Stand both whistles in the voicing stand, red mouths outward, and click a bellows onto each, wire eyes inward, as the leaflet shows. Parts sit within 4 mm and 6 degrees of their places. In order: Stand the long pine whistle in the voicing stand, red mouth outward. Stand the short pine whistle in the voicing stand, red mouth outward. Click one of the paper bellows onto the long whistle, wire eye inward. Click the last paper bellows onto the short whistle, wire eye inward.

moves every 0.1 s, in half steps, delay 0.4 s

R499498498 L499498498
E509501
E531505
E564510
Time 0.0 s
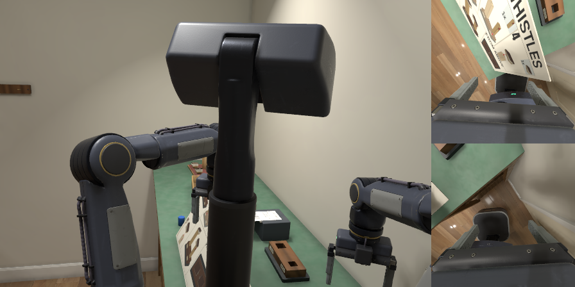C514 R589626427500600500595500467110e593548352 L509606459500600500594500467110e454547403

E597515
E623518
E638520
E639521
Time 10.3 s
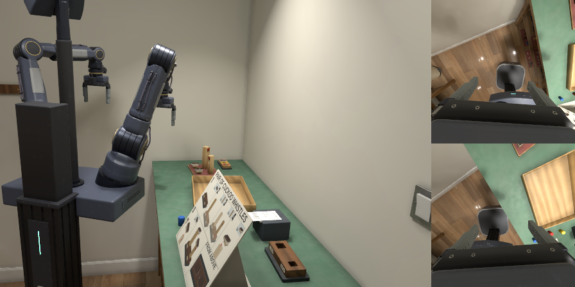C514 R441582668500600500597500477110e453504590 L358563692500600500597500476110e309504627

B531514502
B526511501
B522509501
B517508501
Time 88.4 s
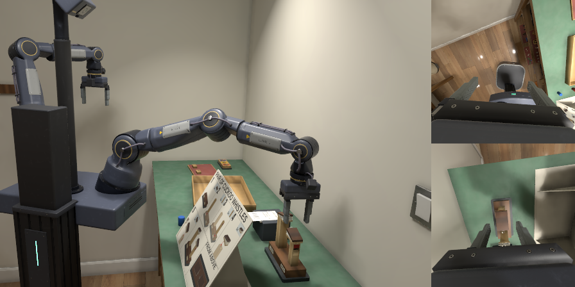C514 R570618500499600499401498483056e505554544 L362563673500600500598500478110e313504611

R478500496
hold
hold
hold
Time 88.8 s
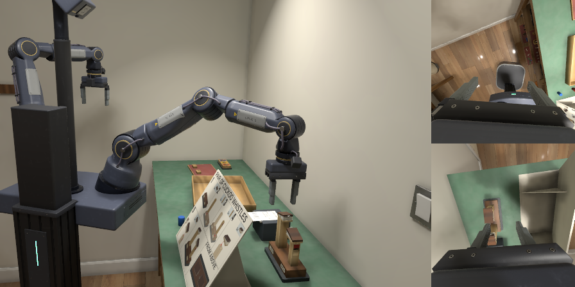C514 R557605498499600499401499483056e498538548 L361563673500600500598500478110e313504611

hold
hold
hold
hold
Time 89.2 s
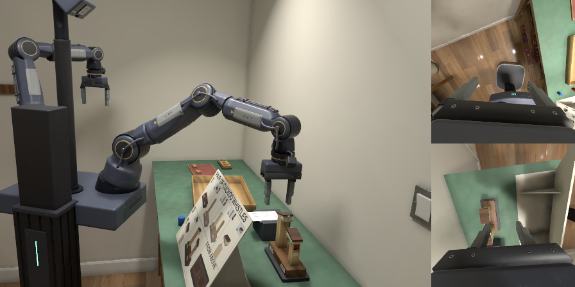C514 R554605497498600499401498483056e497536549 L362563673500600500597500478110e313504611

hold
hold
hold
hold
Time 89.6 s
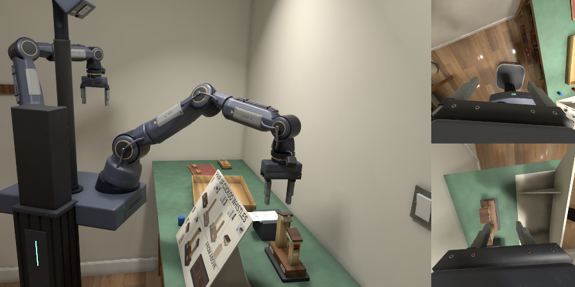C514 R554605497498600499401498483056e497536549 L362563673500600500598500478110e313504611

hold
hold
hold
hold
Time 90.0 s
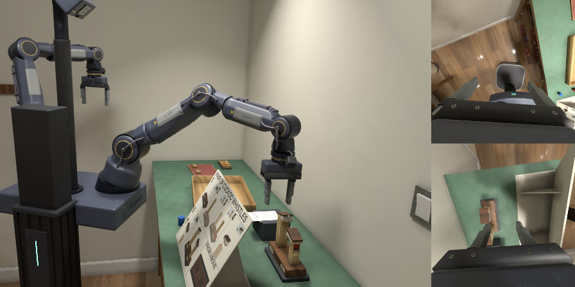C514 R554605497498600499401498483056e497536549 L362563673500600500598500478110e313504611

done
